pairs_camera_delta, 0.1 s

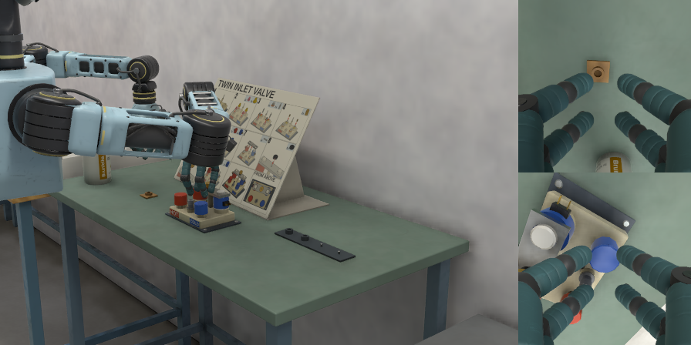R -138 38 1673, 0 96 26, -36 25 -90, 18, tips 19 -17 131, 19 17 131, -19 17 131, -19 -17 131. L -297 -54 1880, 1 96 27, -76 18 -63, 18, tips 18 17 131, 19 -17 131, -19 -17 131, -19 17 131. Base. Camera 1354, -1 -96 -27

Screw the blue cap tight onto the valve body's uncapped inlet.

R: position x=+0 y=-2 z=-1 grip=+2 thumb thumb_x=+0 thumb_y=-3 thumb_z=+0 index index_x=+0 index_y=+3 index_z=+0 middle middle_x=+0 middle_y=+3 middle_z=+0 ring ring_x=+0 ring_y=-3 ring_z=+0 | L: position x=+0 y=+0 z=+0 rotation rx=+0.0 ry=+0.0 rz=+0.0 grip=-1 thumb thumb_x=+0 thumb_y=+0 thumb_z=+0 index index_x=+0 index_y=+0 index_z=+0 middle middle_x=+0 middle_y=-1 middle_z=+0 ring ring_x=+0 ring_y=+0 ring_z=+0 | base forward=+0 left=+0 turn_left=+0.0
